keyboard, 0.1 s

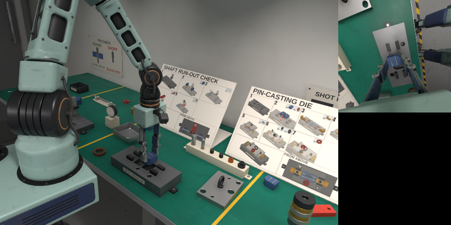R -44 508 764, 1 100 -1, -65 0 -76, 43. Base. Camera 601, 2 42 91, 100 -5 0

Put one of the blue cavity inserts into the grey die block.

> x12
